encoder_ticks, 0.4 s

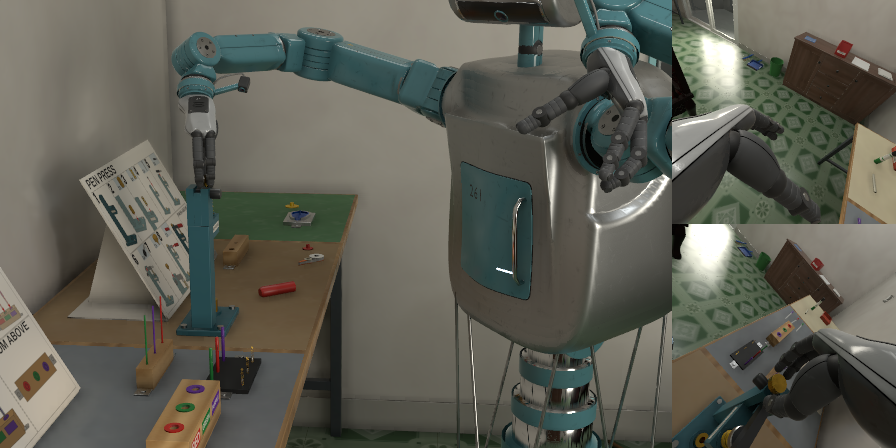R joints -53 118 66 86 131 -68 -54, 522 -316 285, 0 0 -100, 35 94 0, 34, tips 15 22 124, 24 72 126, 6 72 125. L joints 49 102 10 143 -92 115 -12, 347 427 442, 78 -1 -62, 25 -91 33, 96, tips 15 12 123, 21 -106 124, 4 -106 125. Torso joints 256. Base. Camera 1010 1256 628, -41 -88 -25, -91 42 0
1446,3389,2796,3029,3542,1279,1435,34,15,22,124,24,72,126,6,72,125,2604,3207,2166,3671,1002,3359,1911,96,15,12,123,21,-106,124,4,-106,125,256,0,0,2048

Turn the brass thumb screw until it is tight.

1338,3599,2850,2704,3645,894,867,35,15,22,124,24,72,126,6,72,125,2605,3206,2166,3672,1003,3360,1911,96,15,12,123,21,-106,124,4,-106,125,256,0,0,2048
